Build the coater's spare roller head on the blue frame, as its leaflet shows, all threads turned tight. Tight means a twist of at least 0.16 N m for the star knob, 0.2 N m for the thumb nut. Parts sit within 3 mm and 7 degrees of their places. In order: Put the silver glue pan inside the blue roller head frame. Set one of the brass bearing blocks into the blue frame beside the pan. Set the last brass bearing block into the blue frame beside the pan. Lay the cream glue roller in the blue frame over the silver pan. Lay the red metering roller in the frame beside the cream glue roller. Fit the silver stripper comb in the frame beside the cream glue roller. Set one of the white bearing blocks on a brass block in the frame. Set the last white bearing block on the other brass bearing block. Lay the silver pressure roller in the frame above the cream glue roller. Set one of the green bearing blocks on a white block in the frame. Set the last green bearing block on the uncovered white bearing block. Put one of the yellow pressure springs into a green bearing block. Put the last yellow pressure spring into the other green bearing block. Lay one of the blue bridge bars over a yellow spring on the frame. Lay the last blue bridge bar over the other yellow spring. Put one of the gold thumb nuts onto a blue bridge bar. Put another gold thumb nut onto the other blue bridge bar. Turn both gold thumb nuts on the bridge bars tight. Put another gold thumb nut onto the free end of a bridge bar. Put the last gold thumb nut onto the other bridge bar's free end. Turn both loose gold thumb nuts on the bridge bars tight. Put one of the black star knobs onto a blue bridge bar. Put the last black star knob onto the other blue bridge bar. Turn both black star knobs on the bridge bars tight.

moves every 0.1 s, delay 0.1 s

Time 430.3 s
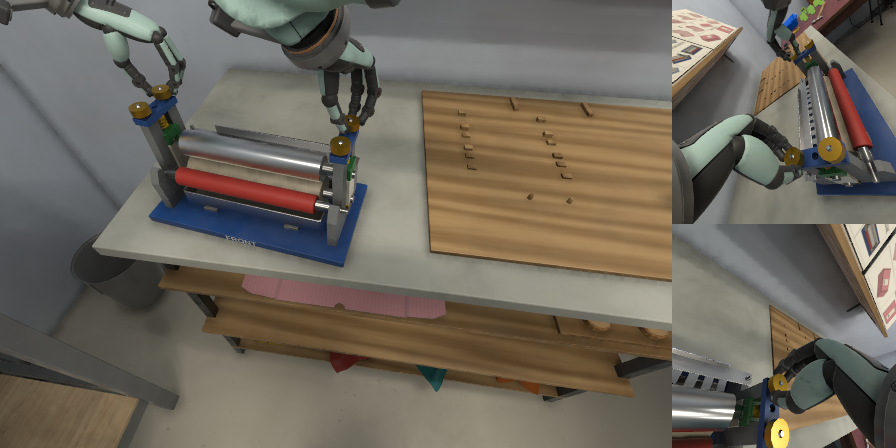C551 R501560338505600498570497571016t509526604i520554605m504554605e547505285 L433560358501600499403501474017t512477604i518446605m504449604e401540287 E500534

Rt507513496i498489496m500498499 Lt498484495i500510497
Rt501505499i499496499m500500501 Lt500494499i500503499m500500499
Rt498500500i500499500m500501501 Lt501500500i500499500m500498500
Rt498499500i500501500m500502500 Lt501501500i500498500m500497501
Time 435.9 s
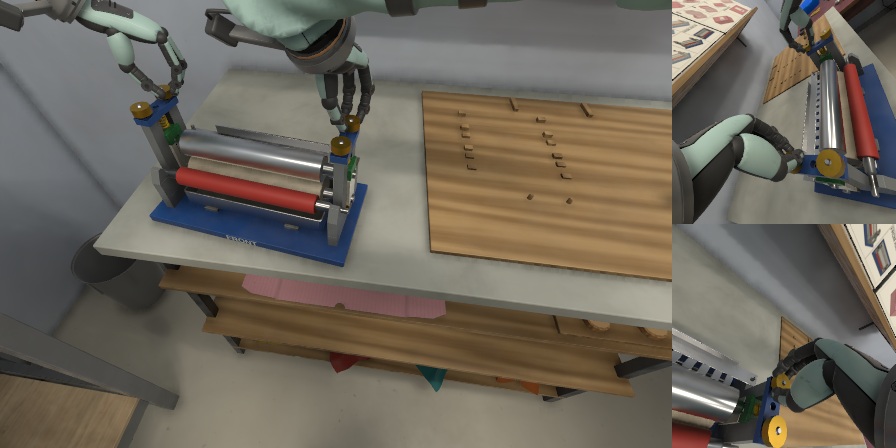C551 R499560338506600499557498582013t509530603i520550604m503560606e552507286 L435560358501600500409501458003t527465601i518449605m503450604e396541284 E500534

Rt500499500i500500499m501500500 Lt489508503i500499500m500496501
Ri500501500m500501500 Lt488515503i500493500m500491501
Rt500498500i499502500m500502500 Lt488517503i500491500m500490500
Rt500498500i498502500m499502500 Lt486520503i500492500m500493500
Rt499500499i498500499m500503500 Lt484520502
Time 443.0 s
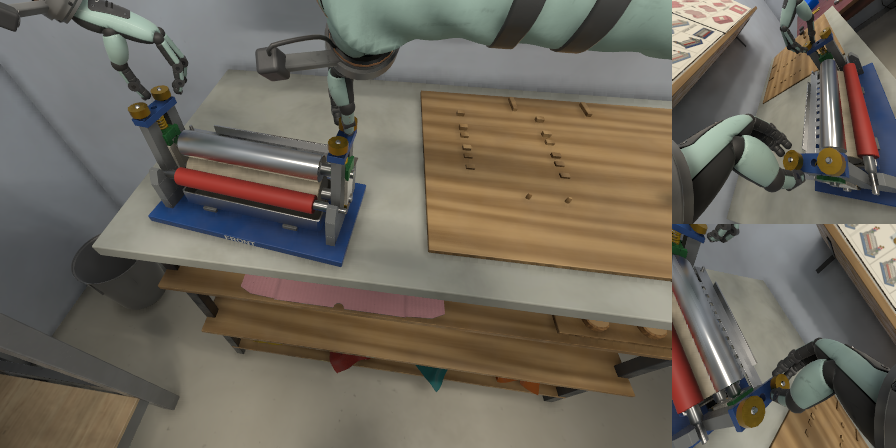C551 R499560338505600502501498600014t507528603i520550605m505558605e569516290 L433560358501600500409501459031t512482605i518439605m503440605e395541284 E500534

R505498500501553499500t512517494i496489496m500488496
R506497500501547499500t515514495i496491496m500489496
R508497498501537500500t506511496i497494497m500491497
R509496496501522500500i498496498
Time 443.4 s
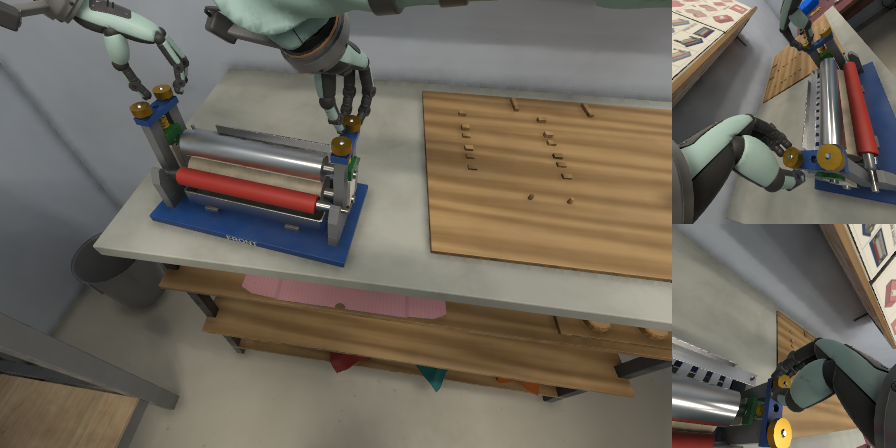C551 R500560338506600498569498572009t513530603i519545604m504559606e548506285 L434560358501600500409501459031t512482605i518439605m503440605e397541284 E500534

R508495493501509500500t498511496i499495498m500490497
Rt500517493i499493497m500488496
hold
Rt499516494
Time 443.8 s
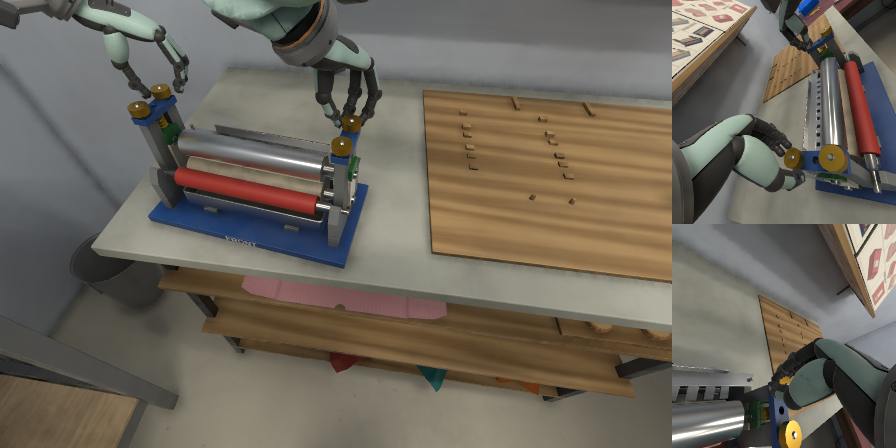C552 R500560338505600497582498557005t517533602i518542603m504558606e542505282 L434560357501600500409501459031t512482605i518439605m503440605e396540282 E500534

Rt499507498i499497499m500495499
Rt499499500i500501500m500501500
Rt499498500i500501500
Rt499498500i500502500m500501500
Rt499497500i499502500m500501500
Rt499496500i499504500m500503500
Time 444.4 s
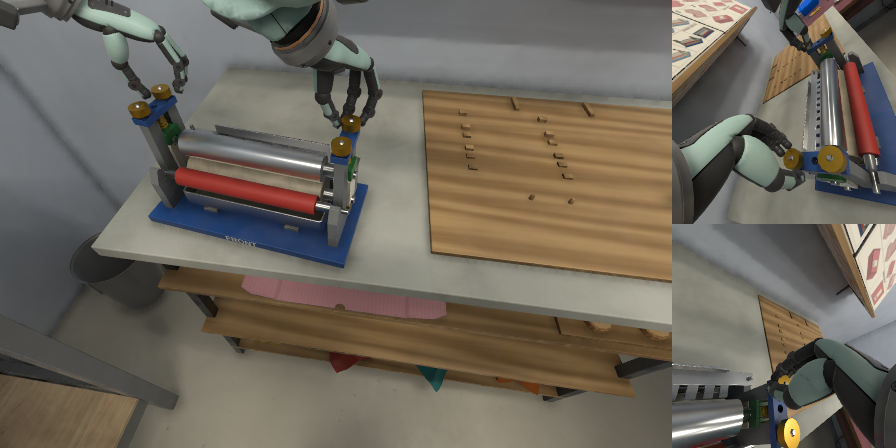C551 R500560338505600497582498557009t517531603i520544603m504561606e542505283 L434560357501600500409501459031t512482605i518439605m503440605e396541283 E500534

Rt497490501i498515501m499505499
Ri498519502
Rt497492501i497522501m499501499
Rt498495501i497517501m500498500
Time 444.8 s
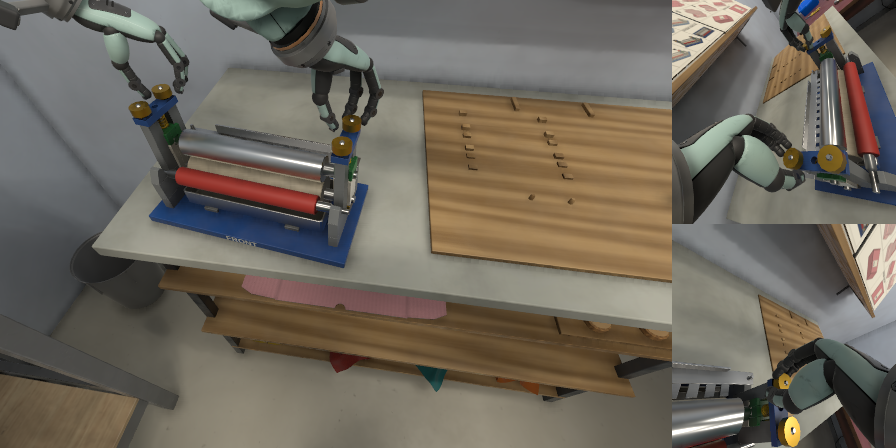C551 R500560338505600497582497557024t515523603i520553604m504565605e542505283 L434560357501600500409501459031t512482605i518439605m503440605e396541283 E500534

Ri498504500m500496500
Ri500496501m500496500
R499500501
Ri501495500
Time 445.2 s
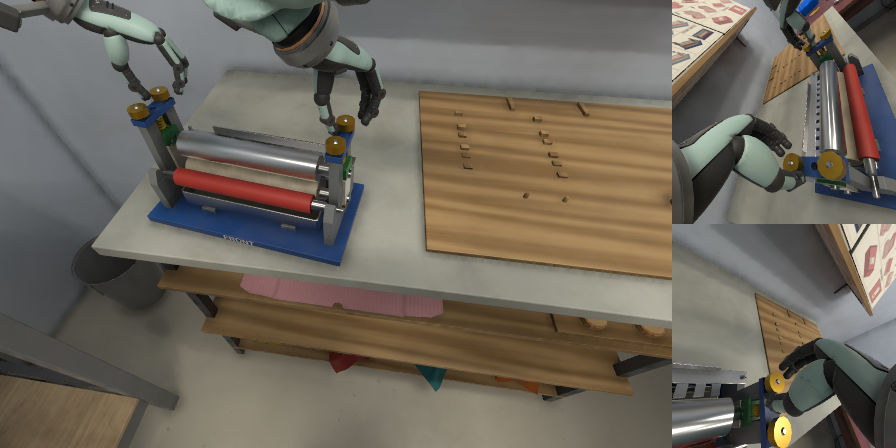C551 R500560339505600497582497557033t513518604i517566605m504562605e540505284 L433560358501600500409501459031t512483605i518439605m503440605e395541285 E500534

R502497498500500500500
hold
R501498498500497500500
R501498498500489500500
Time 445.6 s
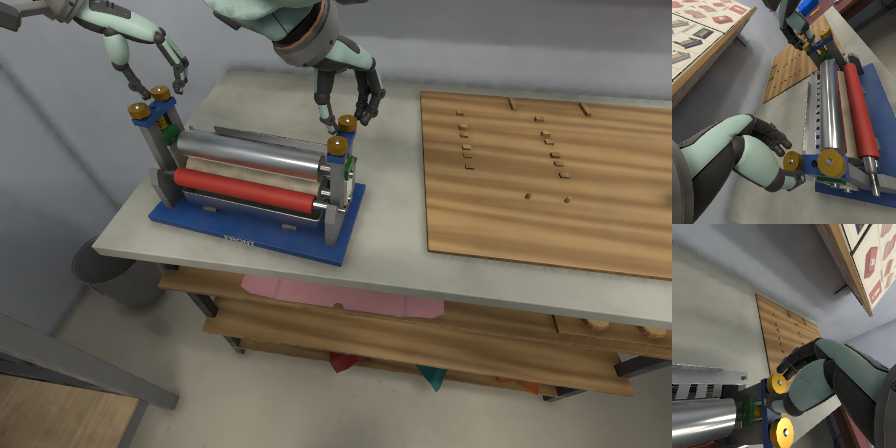C551 R500560339505600497582497557030t513518604i518561605m504561605e540505284 L433559358501600500409501459031t512483605i518439605m503440605e395541284 E500534

R501498498500477500500e527508509
R501497498500463500500
R502496497500453500500
R502497497500449501500
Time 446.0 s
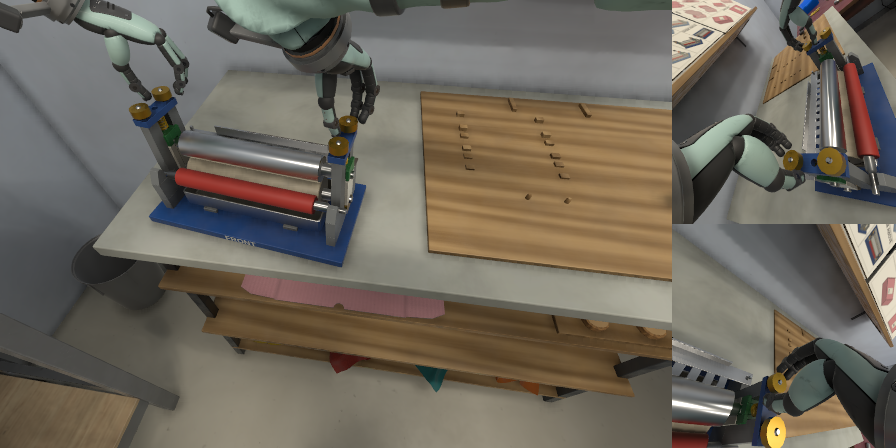C551 R500560338506600499558497582030t513518604i518561605m504561605e552508287 L433560358501600500409501459031t512483605i518439605m503440605e395541284 E500534

R502498497500448501500
R502500498500448500500
R502501499500451500500
R502501499500460501500
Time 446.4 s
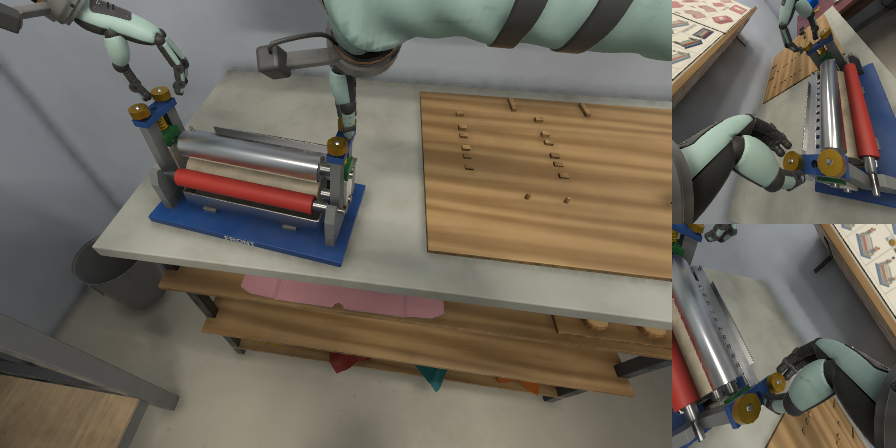C551 R500559338505600504482497598030t513518604i518561605m504561605e574521291 L433560358501600500409501459031t512483605i518439605m503440605e395541284 E500534

R501501498499472501500
R501500498499486500500
R500499499500496500500
hold
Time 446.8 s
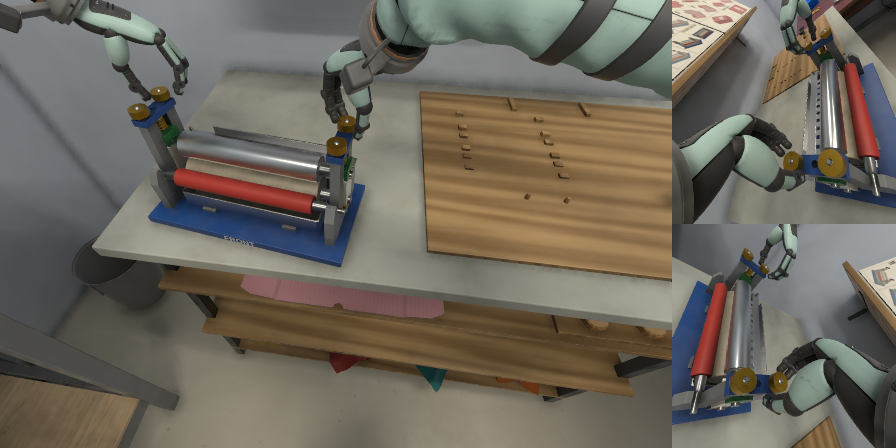C551 R500560338503600506442497582030t513518604i518561605m504561605e581530291 L433560358501600500409501459031t512483605i518439605m503440605e395541284 E500534

hold
Rt500503500i500497500m500496500
Rt500504500i500492500m500495500
Ri500491500m500495500
Rt499504500i500496500m500495500
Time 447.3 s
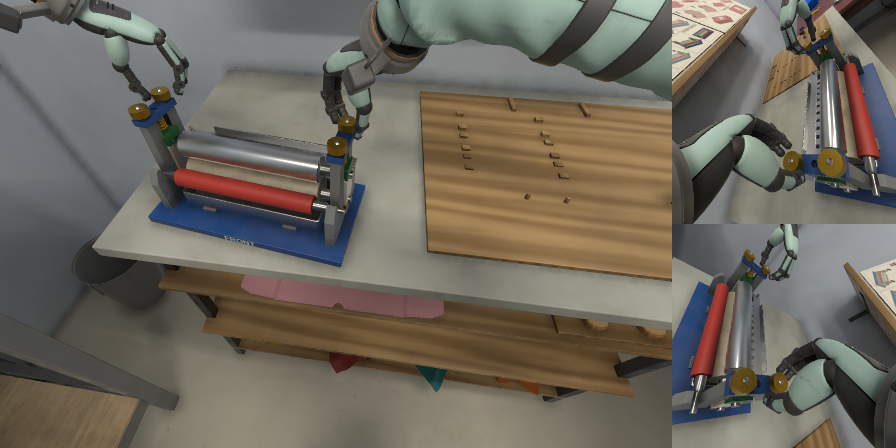C551 R500560338503600506442497581026t513520604i518558605m504558605e581530291 L433560358501600500409501459031t512483605i518439605m503440605e395541284 E500534

Rt499504500i500502500m500499500
Rm500501500
Rt500501500
Rt501507498i500492498m500495498
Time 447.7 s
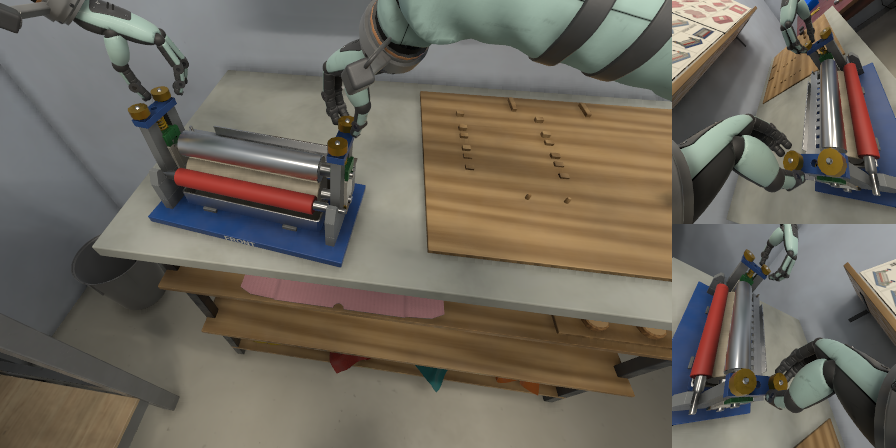C551 R500560338503600506442497581021t512524604i518558606m503557606e581530291 L433560358501600500409501459031t512483605i518439605m503440605e395541284 E500534

Rt502516495i499486497m500492498
Rt502516494i499486496m500491497
Rt502520492i499485495m500492497
Rt503523490i499483494m501491496
R502498498500507500500t503524490
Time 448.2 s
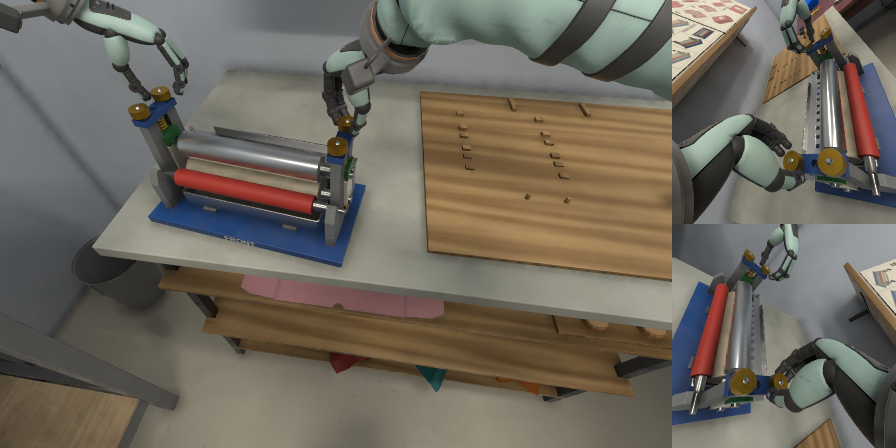C551 R500560338503600506442497581017t513526604i517556605m503555605e581530291 L433560358501600500409501459031t512483605i518439605m503440605e395541284 E500534

R501498498500527500500m501491497
R501499499500544500500t502525489i500481493m500489496
R502498500500551500500t503527487i500479492m500487495
R503498500500553500500t505530484i499478490m500484493
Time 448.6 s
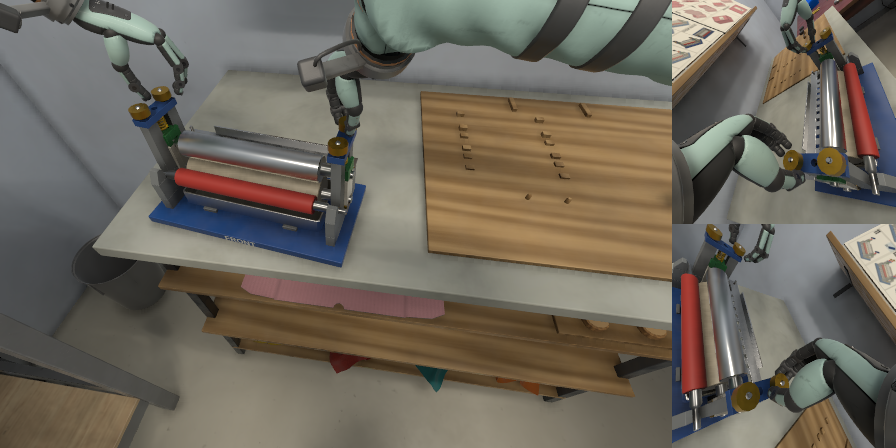C551 R500560338504600504475498597015t512527603i518554605m504557606e576523291 L433560358501600500409501459031t512483605i518439605m503440605e395541284 E500534

R505498500500553499500t508530484i498481491
R505498500501550499500t511529486i496483493
R505497500501542499500t513526487i494487494
R505496499501530500500t515524490i493490496
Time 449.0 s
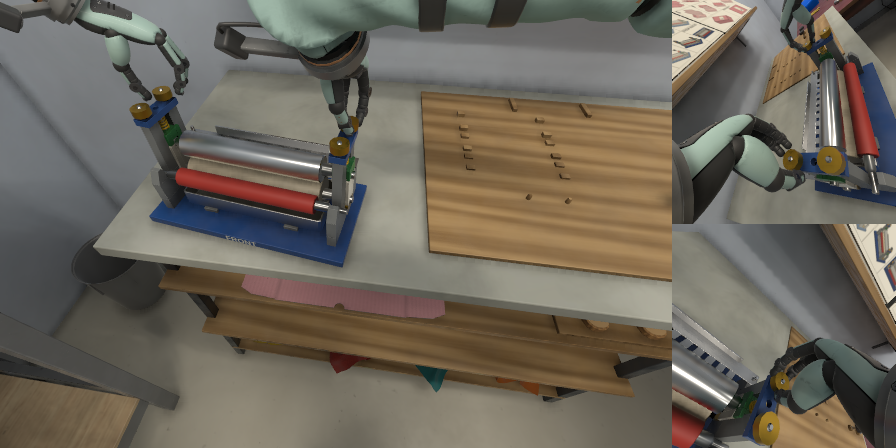C551 R500561338506600499549498587010t504530602i524547603m503557606e556509288 L434560358501600500409501459031t512483605i518439605m503440605e396541284 E500534

R506496498501516500500t518520491i494492496m501487495
R508496497t514516495i496494498m502488496
Rt514513496i496497498m502489496
Rt507513496
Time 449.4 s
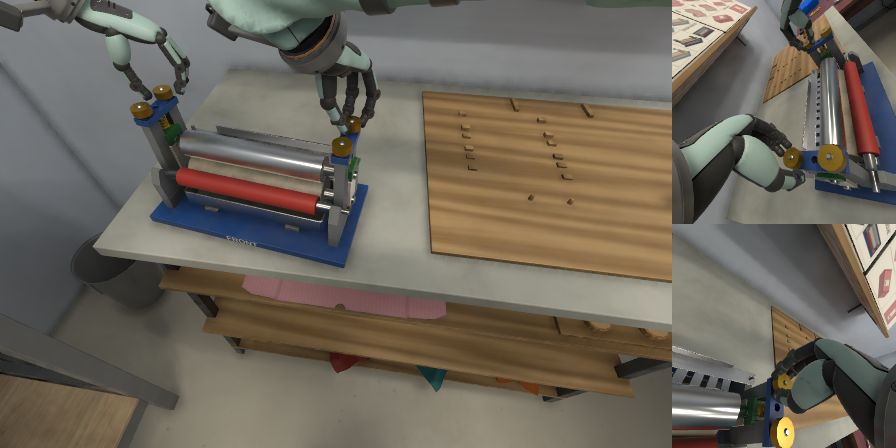C551 R500560338505600498570497571011t508529603i520546603m502559606e548506285 L434560358501600500409501459031t512483605i518439605m503440605e397541283 E500534

Rt505509498i499498499m500492498
Rt501502500i500499500m500498500
Rt500499500i500501500m499501500
Ri500502500m500501500
